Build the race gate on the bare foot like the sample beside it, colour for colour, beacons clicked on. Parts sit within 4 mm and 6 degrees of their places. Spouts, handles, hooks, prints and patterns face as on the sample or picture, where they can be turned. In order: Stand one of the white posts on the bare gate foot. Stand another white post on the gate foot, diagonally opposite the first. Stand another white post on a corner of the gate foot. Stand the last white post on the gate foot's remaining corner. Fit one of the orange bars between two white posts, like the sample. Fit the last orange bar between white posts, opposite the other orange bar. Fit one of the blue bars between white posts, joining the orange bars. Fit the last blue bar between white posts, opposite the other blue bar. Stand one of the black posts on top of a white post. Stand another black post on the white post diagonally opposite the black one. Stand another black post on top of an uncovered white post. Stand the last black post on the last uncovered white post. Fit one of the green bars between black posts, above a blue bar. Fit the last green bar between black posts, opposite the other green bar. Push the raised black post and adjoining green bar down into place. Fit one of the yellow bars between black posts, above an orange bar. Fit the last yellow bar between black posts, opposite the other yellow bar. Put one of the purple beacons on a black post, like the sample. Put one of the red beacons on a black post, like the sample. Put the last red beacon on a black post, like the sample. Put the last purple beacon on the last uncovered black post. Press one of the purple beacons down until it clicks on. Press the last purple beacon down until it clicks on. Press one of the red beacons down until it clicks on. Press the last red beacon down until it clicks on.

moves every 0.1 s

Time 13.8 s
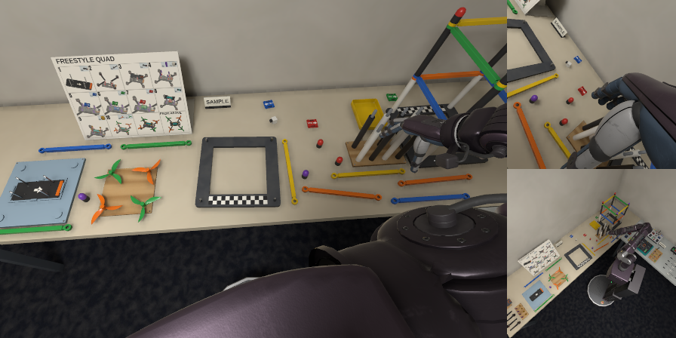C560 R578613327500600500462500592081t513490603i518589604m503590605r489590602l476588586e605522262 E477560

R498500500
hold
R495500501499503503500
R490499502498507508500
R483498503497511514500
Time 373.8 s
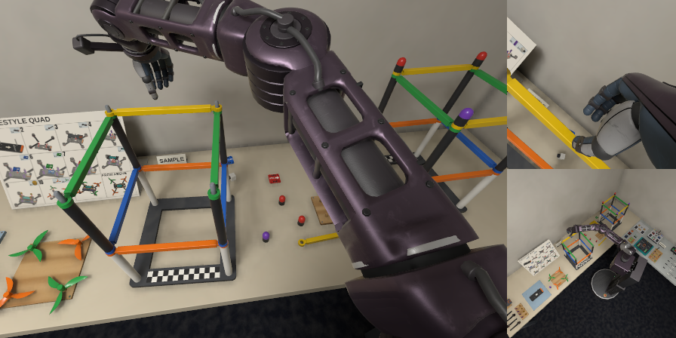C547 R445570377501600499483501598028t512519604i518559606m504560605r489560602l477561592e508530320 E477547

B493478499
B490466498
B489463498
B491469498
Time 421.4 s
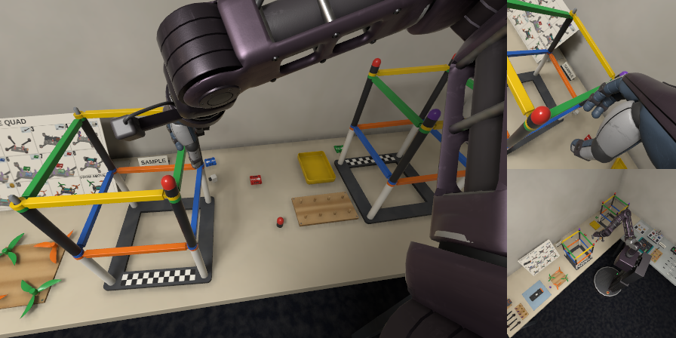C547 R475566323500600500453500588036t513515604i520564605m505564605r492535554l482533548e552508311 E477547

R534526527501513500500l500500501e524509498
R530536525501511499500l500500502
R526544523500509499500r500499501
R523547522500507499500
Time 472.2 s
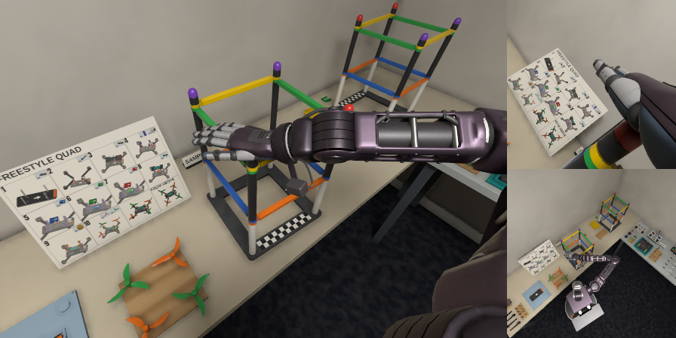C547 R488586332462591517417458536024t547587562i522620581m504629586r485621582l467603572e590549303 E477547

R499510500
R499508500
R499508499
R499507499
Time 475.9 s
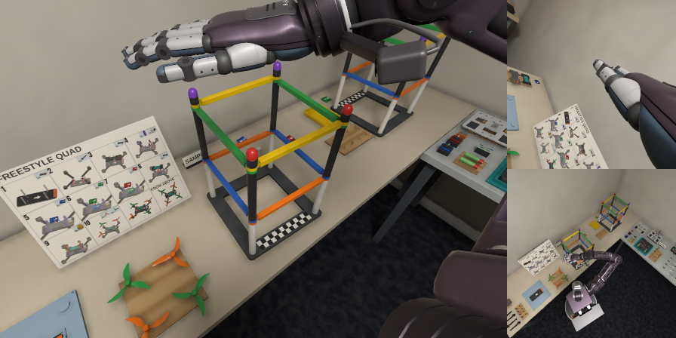C547 R488535306458591503409458506024t547587562i522620581m504629586r485621582l467603572e588532301 E477547

hold
R499500499
hold
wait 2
R499500499500499500500
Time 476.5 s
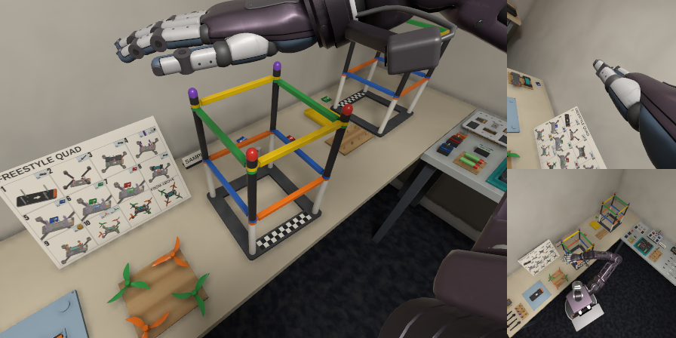C547 R488533305458591503409458505024t547587562i522620581m504629586r485621582l467603572e587531301 E477547

hold
hold
hold
hold
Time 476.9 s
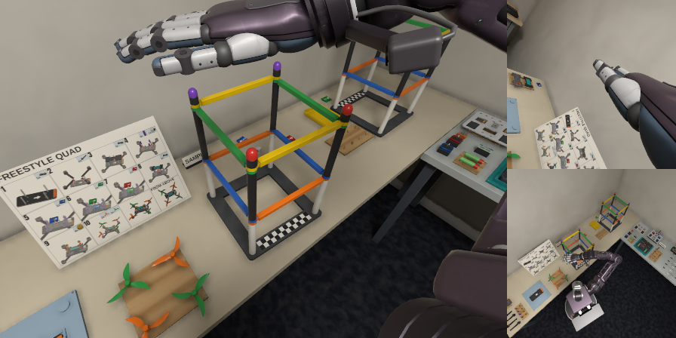C547 R488533305458591503409458505024t547587562i522620581m504629586r485621582l467603572e587532301 E477547

hold
hold
hold
hold
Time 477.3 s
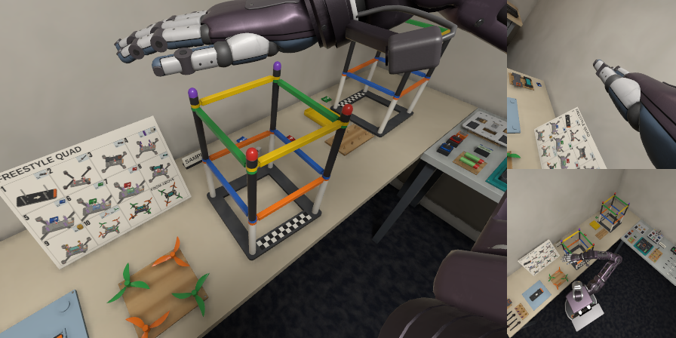C547 R488533305458591503409458505024t547587562i522620581m504629586r485621582l467603572e587532301 E477547

hold
hold
hold
hold
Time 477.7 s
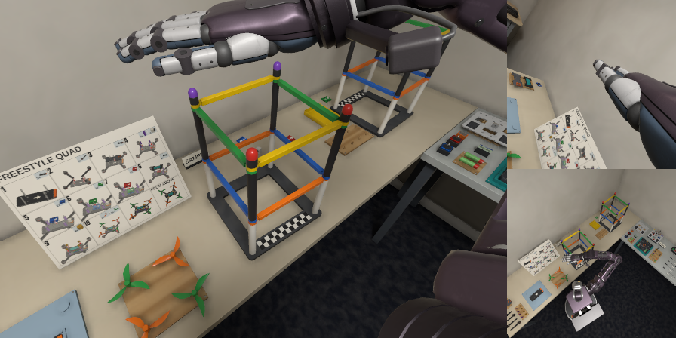C547 R488533305458591503409458505024t547587562i522620581m504629586r485621582l467603572e587531301 E477547

done
